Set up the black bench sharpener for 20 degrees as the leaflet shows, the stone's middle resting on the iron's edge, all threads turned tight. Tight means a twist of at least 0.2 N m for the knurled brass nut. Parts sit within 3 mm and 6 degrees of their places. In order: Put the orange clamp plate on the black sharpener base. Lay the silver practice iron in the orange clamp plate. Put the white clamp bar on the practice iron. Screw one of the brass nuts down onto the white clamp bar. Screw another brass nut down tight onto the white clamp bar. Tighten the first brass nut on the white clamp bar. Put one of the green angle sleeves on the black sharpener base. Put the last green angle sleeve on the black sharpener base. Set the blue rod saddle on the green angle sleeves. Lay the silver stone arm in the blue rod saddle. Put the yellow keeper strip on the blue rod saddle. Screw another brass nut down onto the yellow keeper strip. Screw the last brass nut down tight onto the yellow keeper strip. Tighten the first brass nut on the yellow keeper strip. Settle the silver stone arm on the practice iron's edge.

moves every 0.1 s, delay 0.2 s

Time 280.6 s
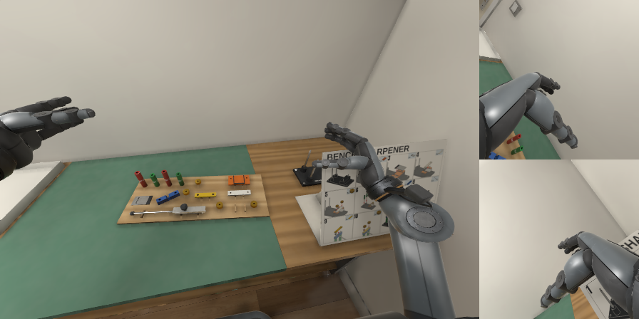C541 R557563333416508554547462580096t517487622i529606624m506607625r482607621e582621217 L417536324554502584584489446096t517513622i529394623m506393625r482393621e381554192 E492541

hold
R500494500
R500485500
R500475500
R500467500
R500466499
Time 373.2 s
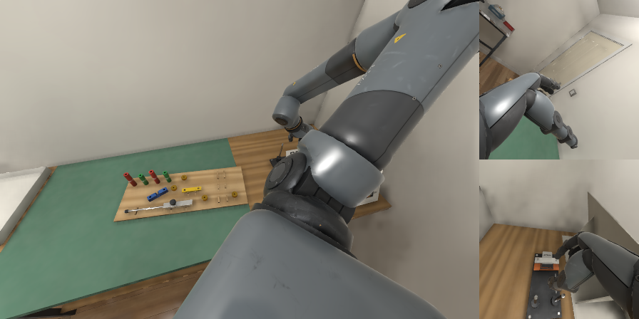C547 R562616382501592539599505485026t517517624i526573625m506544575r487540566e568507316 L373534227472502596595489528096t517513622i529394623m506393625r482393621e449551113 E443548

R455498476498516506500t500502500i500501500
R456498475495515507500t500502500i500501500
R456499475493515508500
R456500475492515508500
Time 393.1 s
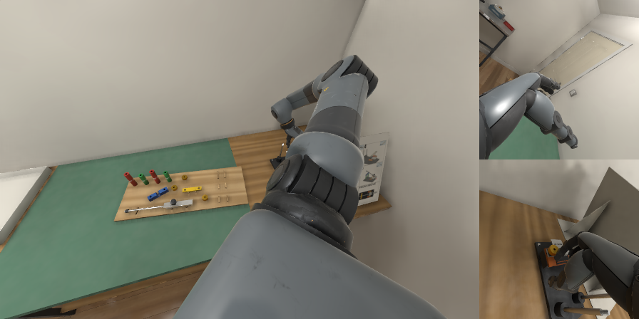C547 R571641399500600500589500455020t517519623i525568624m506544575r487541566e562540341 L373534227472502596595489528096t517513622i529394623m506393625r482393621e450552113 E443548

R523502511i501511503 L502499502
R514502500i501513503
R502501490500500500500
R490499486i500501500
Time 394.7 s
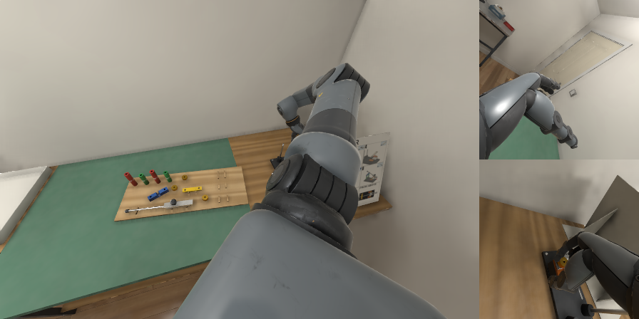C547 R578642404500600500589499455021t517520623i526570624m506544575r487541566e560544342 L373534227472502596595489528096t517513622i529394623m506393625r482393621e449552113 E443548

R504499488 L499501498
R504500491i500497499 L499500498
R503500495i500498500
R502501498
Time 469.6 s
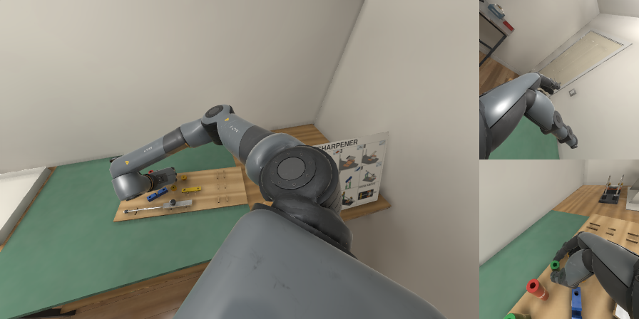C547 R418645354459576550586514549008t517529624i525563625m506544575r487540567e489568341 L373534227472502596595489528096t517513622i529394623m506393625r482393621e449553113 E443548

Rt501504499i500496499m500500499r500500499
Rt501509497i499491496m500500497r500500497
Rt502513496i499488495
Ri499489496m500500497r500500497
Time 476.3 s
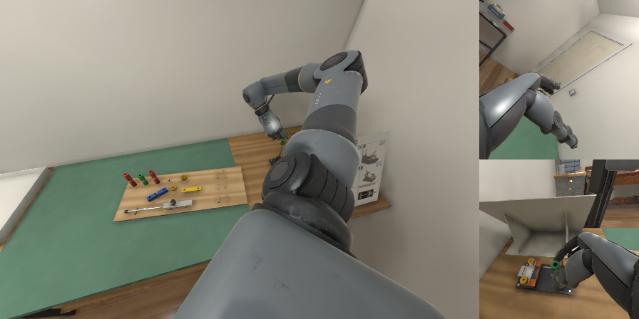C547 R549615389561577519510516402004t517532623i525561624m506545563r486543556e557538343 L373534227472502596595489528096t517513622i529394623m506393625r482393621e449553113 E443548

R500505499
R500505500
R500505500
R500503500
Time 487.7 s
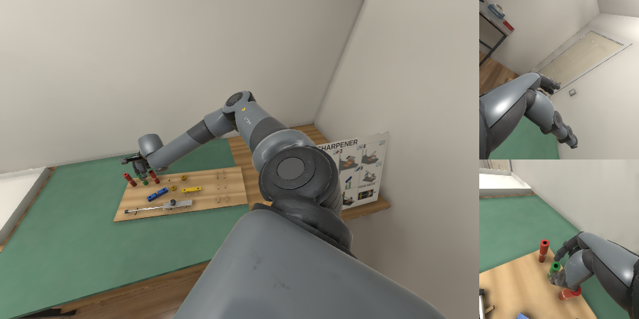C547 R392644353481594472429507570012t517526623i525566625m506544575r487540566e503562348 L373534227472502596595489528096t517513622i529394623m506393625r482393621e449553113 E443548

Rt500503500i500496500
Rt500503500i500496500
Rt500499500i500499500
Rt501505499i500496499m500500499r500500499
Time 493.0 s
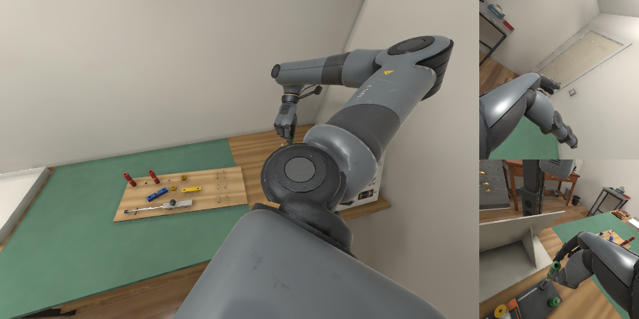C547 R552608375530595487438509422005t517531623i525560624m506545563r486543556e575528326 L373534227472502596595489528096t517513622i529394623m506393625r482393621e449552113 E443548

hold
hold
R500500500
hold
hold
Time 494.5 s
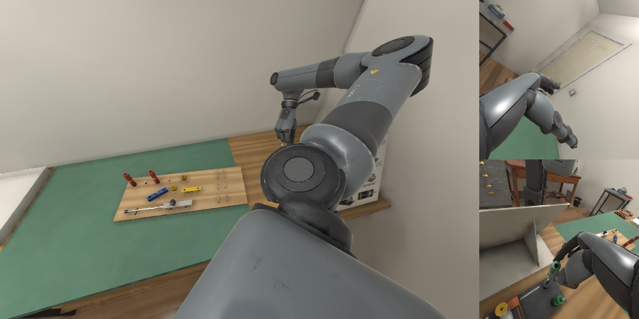C547 R554613376531594486439508422005t517531623i525560624m506545563r486543556e572529329 L373534227472502596595489528096t517513622i529394623m506393625r482393621e449552113 E443548

R500505500
R500505500
R500505499
R500505499
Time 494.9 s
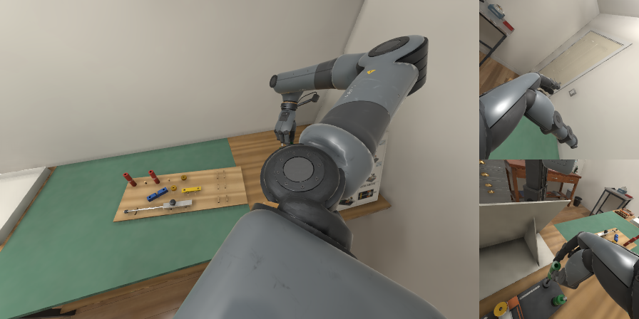C547 R554615376531594486438508422005t516531623i525560624m506545563r486543556e571529330 L373534227472502596595489528096t517513622i529394623m506393625r482393621e449552113 E443548

R500504500
hold
hold
hold
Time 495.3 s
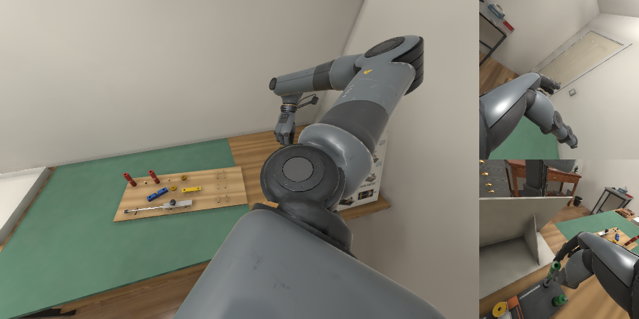C547 R554617376531594486439508422005t516531623i525560624m506545563r486543556e571529331 L373534227472502596595489528096t517513622i529394623m506393625r482393621e449552113 E443548

R500507500
R500515500
R499522500
R499527500
R500528500
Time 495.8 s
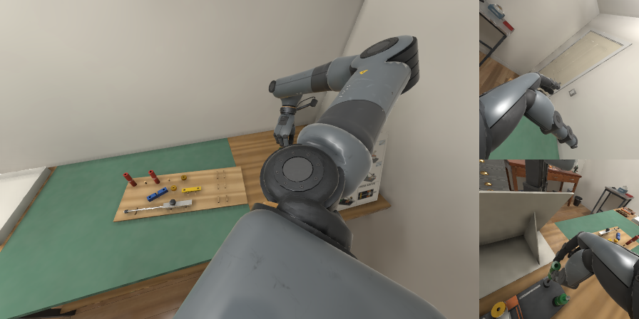C547 R554621376531594486438508422005t516531623i525560624m506545563r486543556e569530332 L373534227472502596595489528096t517513622i529394623m506393625r482393621e449552113 E443548

R500526500
R500520500
R500514500501500501500
R500507499
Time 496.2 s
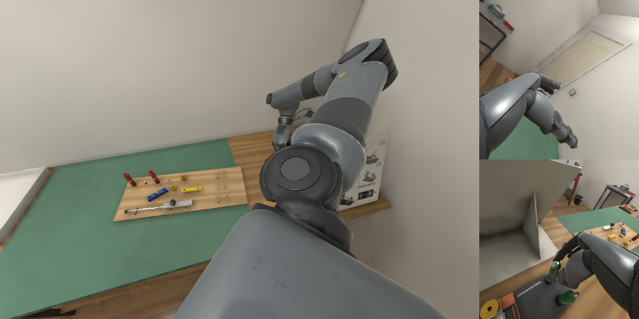C547 R554633376531594485439508421005t516531623i525560624m506545563r486543556e563532338 L373534227472502596595489528096t517513622i529394623m506393625r482393621e449552113 E443548

hold
R500501500
hold
Rt502509498i499492497
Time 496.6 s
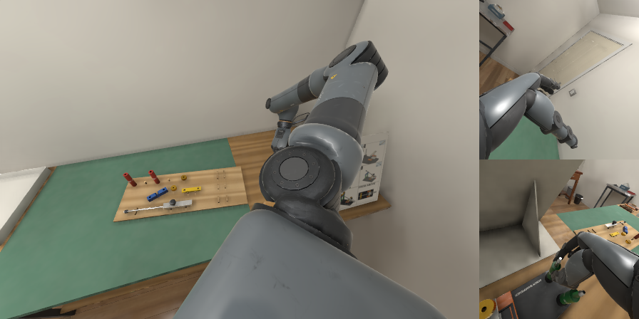C547 R553636376530594486438508422005t516531623i525560624m506545563r486543556e561533339 L373534227472502596595489528096t517513622i529394623m506393625r482393621e449552113 E443548

Rt501503499i500497499
R500500500t500499500i500501500
Rt500499500i500501500
Rt500498500i500502500
Rt500498500i500502500
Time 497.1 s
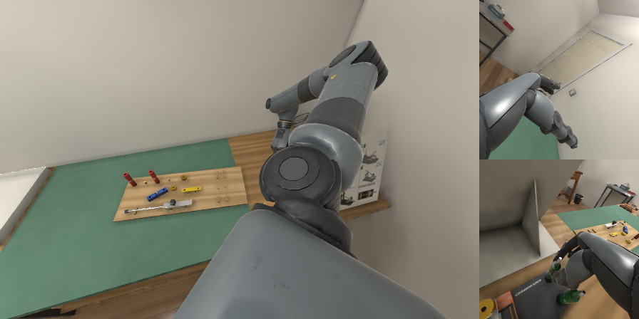C547 R553637376530594486439508422007t516529623i525561624m506545563r486543556e561533339 L373534227472502596595489528096t517513622i529394623m506393625r482393621e449553113 E443548

Rt500494500i501507500m500500502r500499502
Ri501508500m500499506r500499505
Rt501495500m500500506r500499505
Rm500500506r500499505
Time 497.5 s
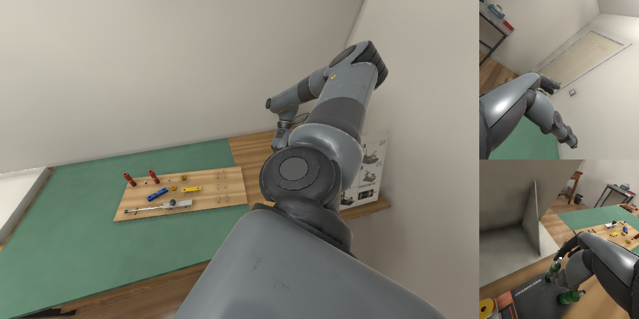C547 R553637376530594486439508422014t516525623i525566624m506545565r486543557e561533339 L373534227472502596595489528096t517513622i529394623m506393625r482393621e449552113 E443548

Ri500501501m500500506r500499505
Rr500499504
R500499500r500499503
R500497500m500500501
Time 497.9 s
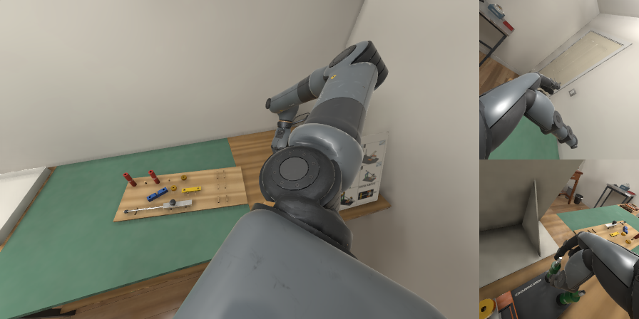C547 R553637376530594486439508422019t517522623i526571625m506544573r487541564e561533339 L373534227472502596595489528096t517513622i529394623m506393625r482393621e449552113 E443548

R500495500
R499488500
R496481499501501500500
R487477497503504500500
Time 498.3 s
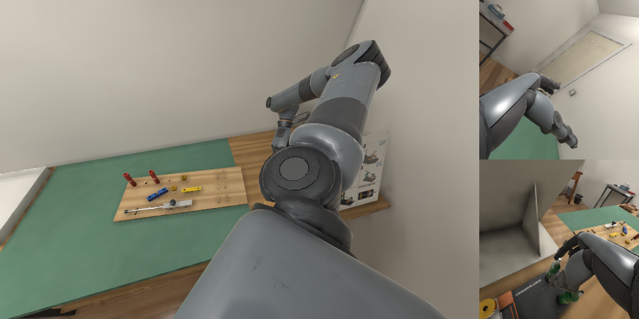C547 R553635376530594486439508421019t517522623i526571625m506544574r487540566e562533339 L373534227472502596595489528096t517513622i529394623m506393625r482393621e449552113 E443548

R476478495505506501500e522496480
R464485494508509502500e520496480
R456495492510512503500
R454501492511514504500
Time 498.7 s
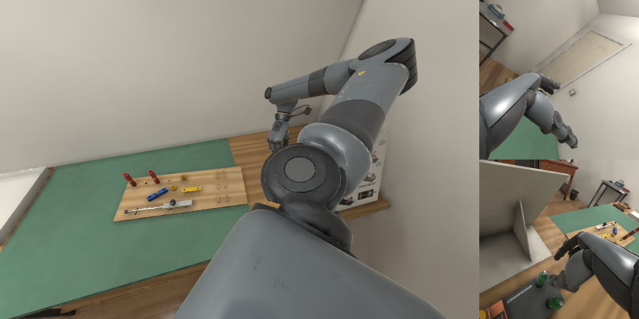C547 R545626375528596491433512427019t517522623i526571625m506544574r487540566e569530332 L373534227472502596595489528096t517513622i529394623m506393625r482393621e449552113 E443548

R452504492511514505500
R453505491510514505500
R453504491509515505500
R455504491508516505500
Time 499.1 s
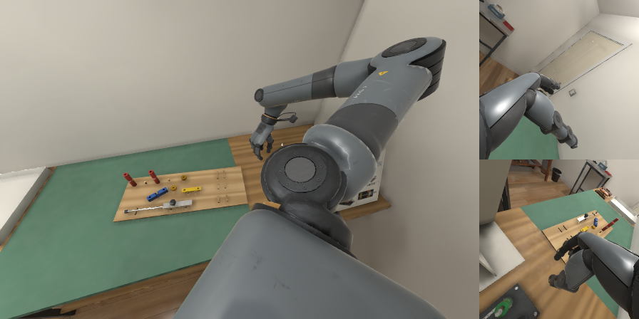C547 R525626371522598501419519444019t517522623i526571625m506544574r487540566e575529326 L373534227472502596595489528096t517513622i529394623m506393625r482393621e449552113 E443548

R457503490507516505500
R459502490505517505500
R461502490504517505500
R463501489503517504500
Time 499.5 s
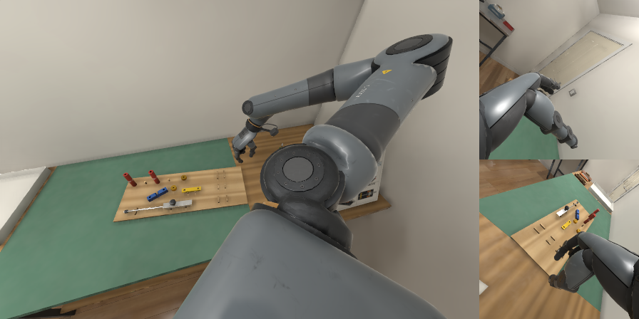C547 R505627367516598508407518468019t517522623i526571625m506544574r487540566e575527326 L373534227472502596595489528096t517513622i529394623m506393625r482393621e449552113 E443548

R464501489502518504500
R465501489502517505500
R466500489502517505500
R465500489501517504500
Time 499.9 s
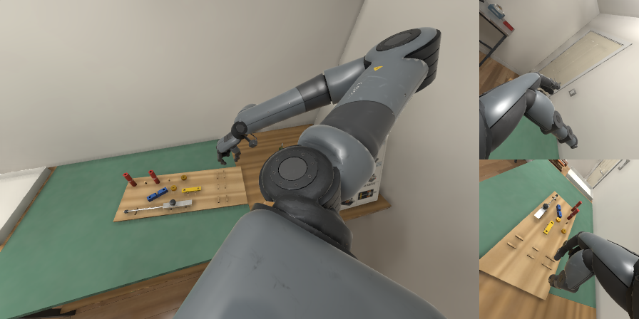C547 R488628362512599508401513494019t517522623i526571625m506544574r487540566e572526328 L373534227472502596595489528096t517513622i529394623m506393625r482393621e449552113 E443548

R465501489501516504500
R465501489501517504500
R465501489500518504500
R464501489500518504500
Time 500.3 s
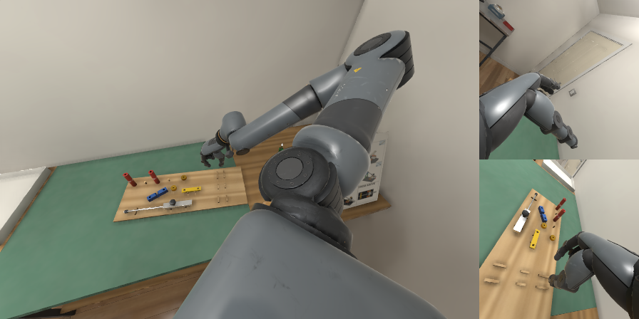C547 R473627357508599507402507519019t517522623i526571625m506544574r487540566e567528333 L373534227472502596595489528096t517513622i529394623m506393625r482393621e449552113 E443548

R463502489501518504500
R462504489500518504500
R461506489500518504500e458514521
R459509488499518503500e451516520
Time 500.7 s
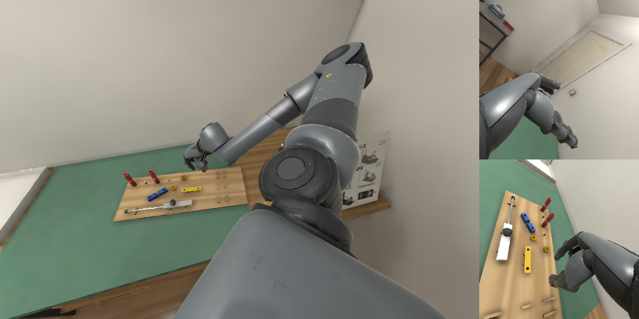C547 R456628351504600506411501545019t517522623i526571625m506544574r487540566e557534342 L373534227472502596595489528096t517513622i529394623m506393625r482393621e449552113 E443548

R458510487499518502500
R459513487499518501500
R458514487499518501500
R458515487498517501500
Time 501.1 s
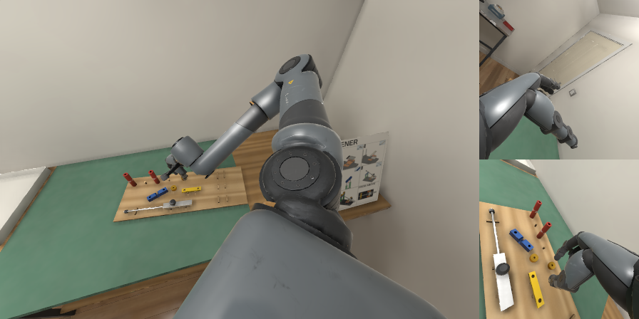C547 R438632345502600504426499567019t517522623i526571625m506544574r487540566e537541350 L373534227472502596595489528096t517513622i529394623m506393625r482393621e449552113 E443548

R459516487498516501500e445519497
R465516488499515501500e454518493
R471516490500512501500e462519491
R481515494500508501500
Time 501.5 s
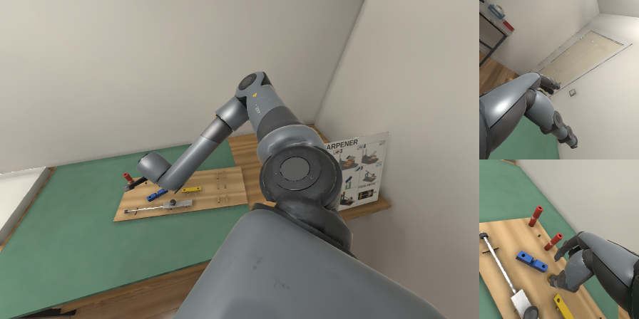C547 R420639339501600500446500584019t517522623i526571625m506544574r487540566e512551351 L373534227472502596595489528096t517513622i529394623m506393625r482393621e449553113 E443548

R491512497500504500500
R497508499
R499504500
R500502500500500501500
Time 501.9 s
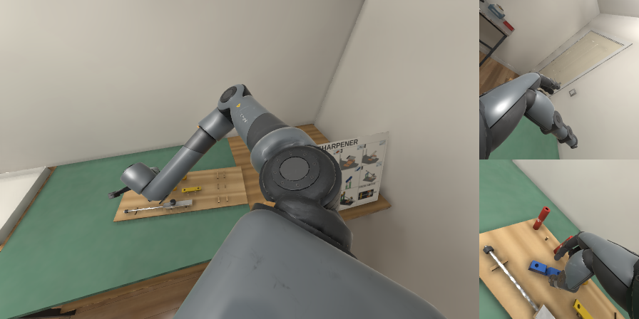C547 R413645337501600500456500590019t517522623i526571625m506544574r487540566e500557348 L373534227472502596595489528096t517513622i529394623m506393625r482393621e449552113 E443548

hold
hold
R499508500i500499500
R498517500t500501501
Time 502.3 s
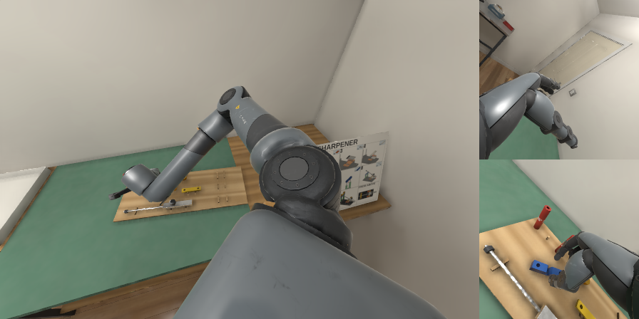C547 R412646337500600500456500590019t517522623i526571625m506544574r487540566e500559347 L373534227472502596595489528096t517513622i529394623m506393625r482393621e449552113 E443548

R499518500500501500500
R500513500
R500507500501500501500
R501504500
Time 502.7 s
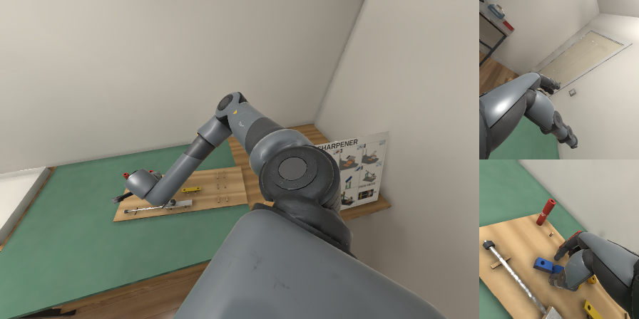C547 R412652337500600500457500590018t517522624i526570625m506544574r487540566e498562346 L373534227472502596595489528096t517513622i529394623m506393625r482393621e449552113 E443548

R501502500500500500500
hold
hold
Rt500504500i500496500
Rt499506500i499494500
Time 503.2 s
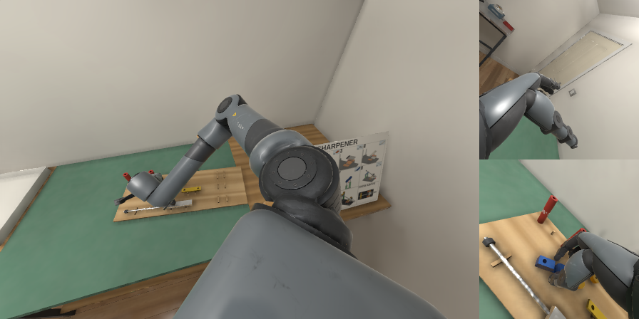C547 R412654337499600500456500590018t517523624i526570625m506544574r487540566e498564346 L373534227472502596595489528096t517513622i529394623m506393625r482393621e449552113 E443548

Ri499494500
Rt500505500i500493500
Rt500505500i499493500
Rt500506500i499493500
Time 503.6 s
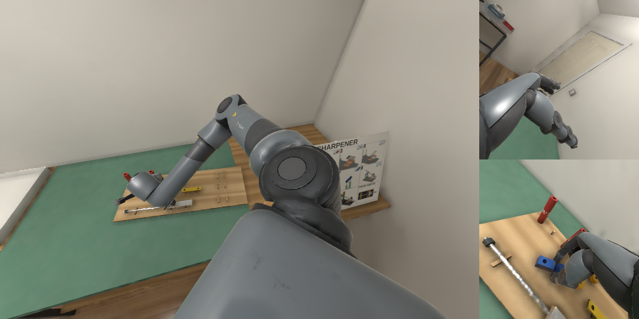C547 R412654337499600500456499590009t516528624i525564625m506544574r487540566e498564346 L373534227472502596595489528096t517513622i529394623m506393625r482393621e449552113 E443548

Rt500503499i500497499
Rt501505498i500493497
R500500500t501510497i499489496m500500497r500500497
Rt502514496i499486495
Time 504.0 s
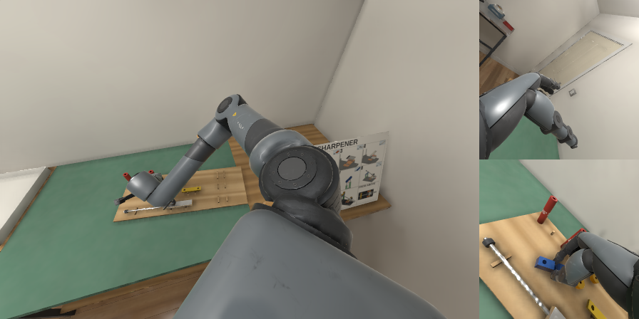C547 R412654337499600500456499590005t516531624i525560626m506544574r487540566e498564346 L373534227472502596595489528096t517513622i529394623m506393625r482393621e449552113 E443548

Rm500500497r500500497
Rt503514496i499487495m500500497r500500497
Rm500500497r500500497
Rm500500497r500500497
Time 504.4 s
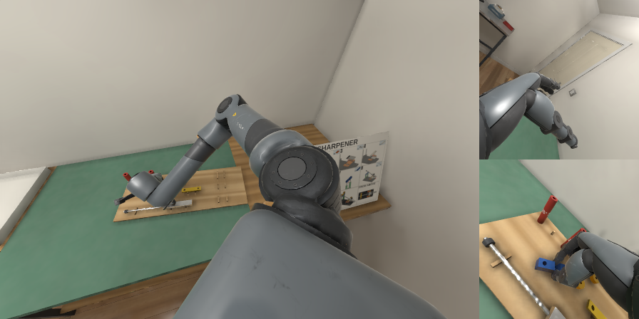C547 R412654337500600500456499590003t515532623i524558625m506544571r487540563e498564346 L373534227472502596595489528096t517513622i529394623m506393625r482393621e449552113 E443548

hold
Rt504513496m500500497r500501497
R500498500
R501495500
R503488501501498501500m500500497r500501499e504490503
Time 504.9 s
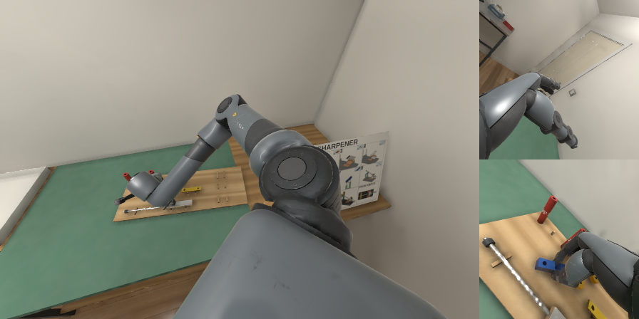C547 R412654337499600500456499590002t515532623i524558625m506544567r487541559e498564346 L373534227472502596595489528096t517513622i529394623m506393625r482393621e449552113 E443548

R506482502501496501500
R513480503503492501500
R519481505505489502500
R524483507506486503500
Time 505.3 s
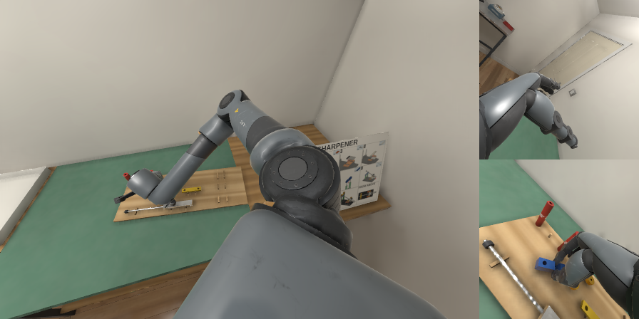C547 R413649337499600501454498589002t516532623i524558625m506544564r487542557e500560347 L373534227472502596595489528096t517513622i529394623m506393625r482393621e449553113 E443548

R527485508506484503500
R528487508507483503500
R528487508507483503500
R528487508508483502500
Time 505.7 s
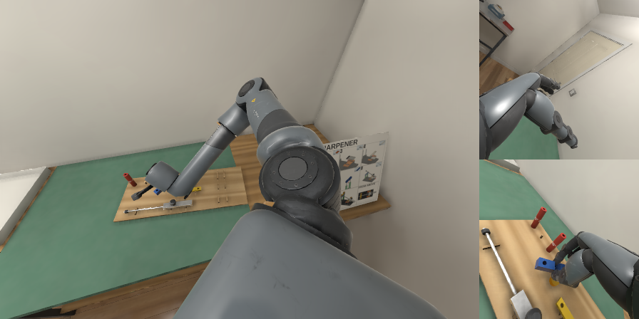C547 R423642341493599510437488577002t516532623i524558625m506544563r487542557e515554351 L373534227472502596595489528096t517513622i529394623m506393625r482393621e449553113 E443548

R528487508508484501500
R528487508508484501500
R527488508508484501500
R528488508509484500500
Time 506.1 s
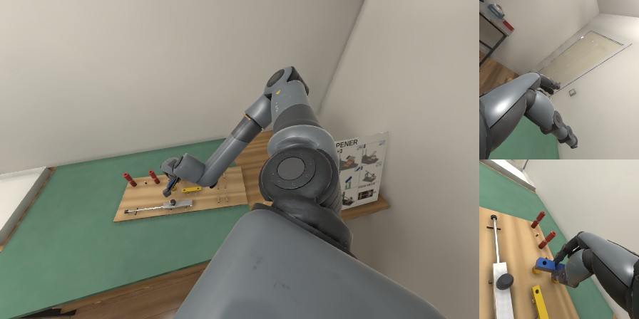C547 R435636345487597519420478556002t516532623i524558625m506544563r487542557e533547351 L373534227472502596595489528096t517513622i529394623m506393625r482393621e449553113 E443548

R528488509509484500500
R526489508508483498500
R524491508508483497500
R522494507507484495500
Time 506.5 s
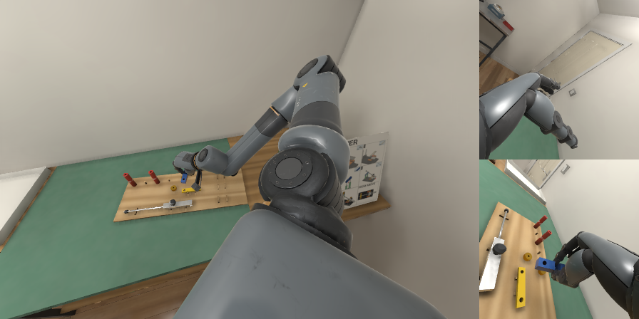C547 R447630349480594529409471531002t516532623i524558625m506544563r487542557e550540346 L373534227472502596595489528096t517513622i529394623m506393625r482393621e449553113 E443548

R521496507506484493500t505513496m500501500r500501499
R519497507505484493500
R517498506504486492500
R512499505503490494500
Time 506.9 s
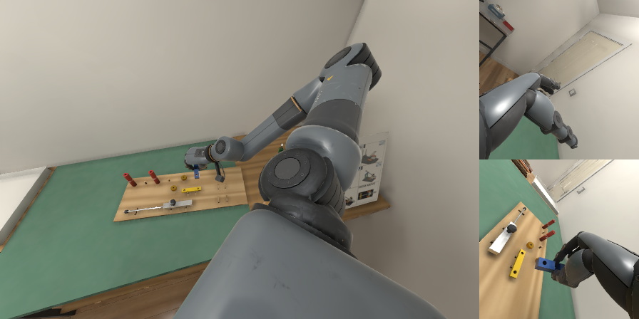C547 R457627352479592534403476503002t516532623i524558625m506544563r486542557e560533340 L373534227472502596595489528096t517513622i529394623m506393625r482393621e449553113 E443548

R506499503502494497500
R505499503501496497500e505500498
R506498504501497497500
R505499503501497498500
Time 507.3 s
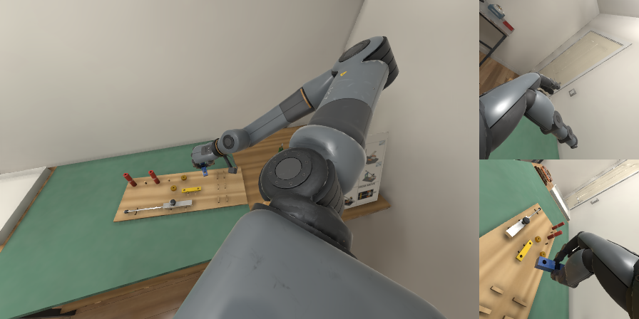C547 R463627355481591536402485486003t517532623i524558625m506545563r486543556e564531337 L373534227472502596595489528096t517513622i529394623m506393625r482393621e449553113 E443548

R503500500500496498500
R503500500500495499500e513513494
R504500501500495499500e515516493
R507501500501492497500
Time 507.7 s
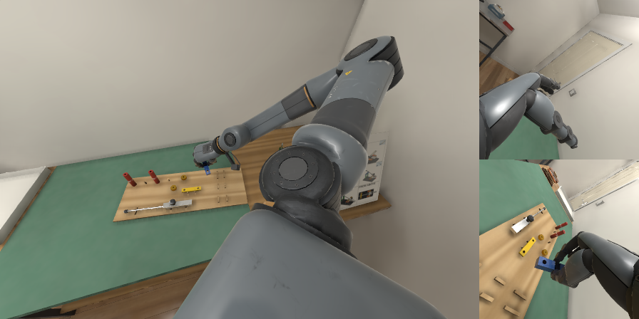C547 R465626356484592537402490482003t517532623i524558625m506545563r486543556e565531336 L373534227472502596595489528096t517513622i529394623m506393625r482393621e449552113 E443548

R513501501503487493500
R517499505504485492500e510502492
R519499506504484491500e506497494
R519499506504485490500e501494497
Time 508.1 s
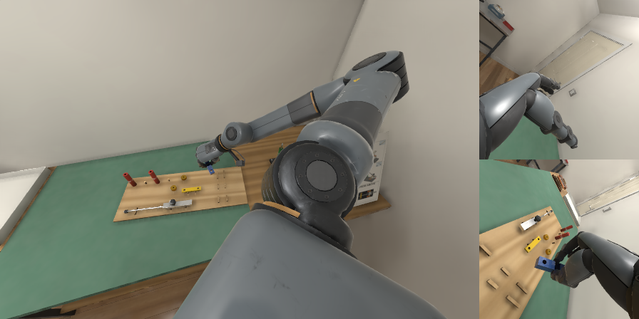C547 R469626357485591537405496470003t517532623i524558625m506545563r486543556e571536333 L373534227472502596595489528096t517513622i529394623m506393625r482393621e449552113 E443548

R518499507503485490500e500493499
R518499506503484490500e498493500
R518499506503484490500e497493501
R518499506503485490500
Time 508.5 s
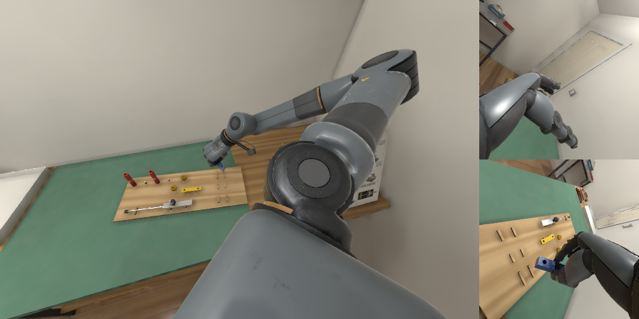C547 R477626360488591539415512448003t517532623i524558625m506545563r486543556e572534331 L373534227472502596595489528096t517513622i529394623m506393625r482393621e449552113 E443548

R517499506503485490500
R518499506503485490500
R518499507503485490500
R519499507502485489500
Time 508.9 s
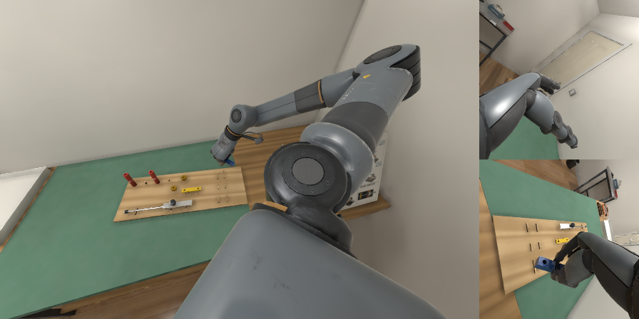C547 R486626362492591542433526431003t517532623i524558625m506545563r486543556e572532331 L373534227472502596595489528096t517513622i529394623m506393625r482393621e449552113 E443548

R518499506502485489500
R518499505502485489500
R518499506502485489500
R518499506502485489500
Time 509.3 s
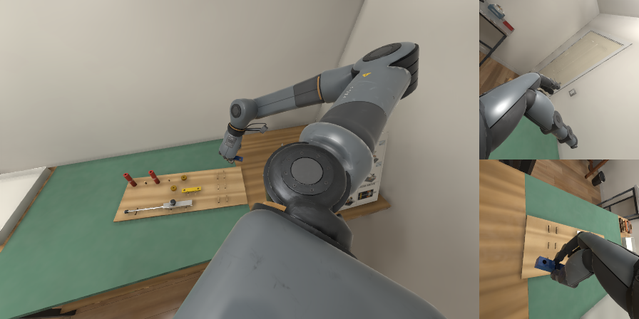C547 R494625365496590544456538419003t517532623i524558625m506545563r486543556e571531331 L373534227472502596595489528096t517513622i529394623m506393625r482393621e449552113 E443548

R518500506501485489500t502513496
R518499506501485489500
R519499506500485489500
R519498506499485489500
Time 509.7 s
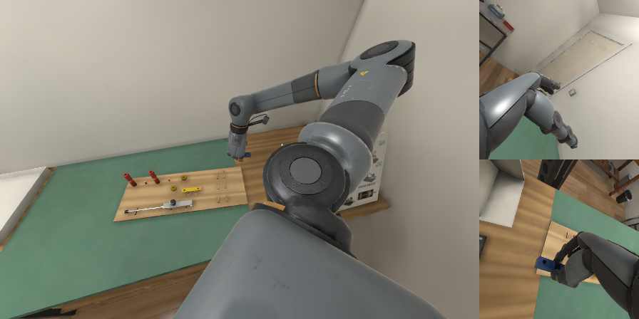C547 R502625368500589546483545413003t517532623i524558625m506545563r486543556e569531333 L373534227472502596595489528096t517513622i529394623m506393625r482393621e449552113 E443548

R518497506498485490500
R518497505497484491500
R519496505495484492500
R519496505494484492500
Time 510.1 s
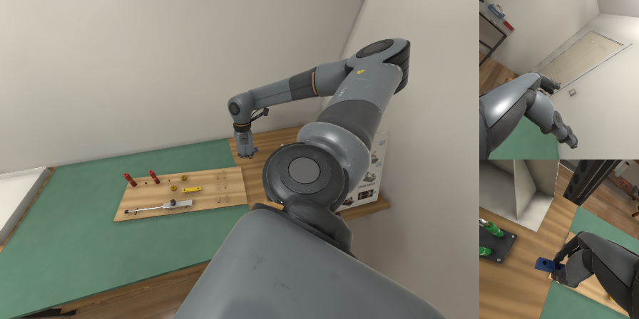C547 R511624371504589546511545411003t516532623i524558625m506545563r486543556e568530334 L373534227472502596595489528096t517513622i529394623m506393625r482393621e449552113 E443548

R518496505494484493500
R518495505494484494500
R519495505493485494500
R519495505493484494500
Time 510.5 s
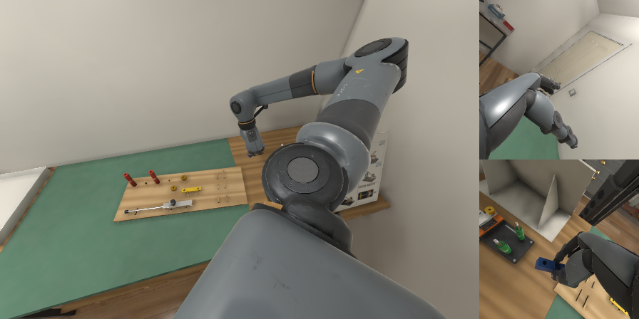C547 R519623373503592539538535414003t516532623i524558625m506545563r486543556e567530334 L373534227472502596595489528096t517513622i529394623m506393625r482393621e449552113 E443548

R519495505494483495500
R519496505494483495500e504502497
R518496504493484495500e506503496
R518495505493484496500e505501496
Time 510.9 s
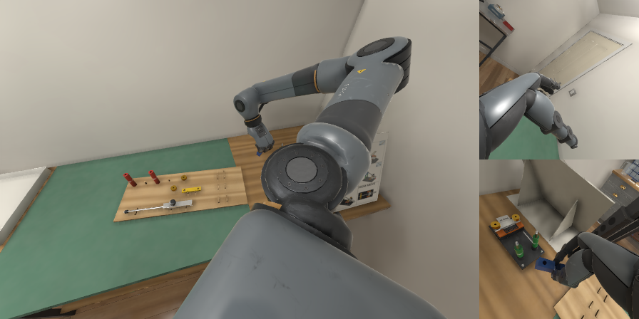C547 R527620375503595530561522424003t516532623i524558625m506545563r486543556e568530333 L373534227472502596595489528096t517513622i529394623m506393625r482393621e449552113 E443548

R519495505494483497500t505513497i499486495
R519496505494483497500
R518496505494483497500
R518496505494483497500
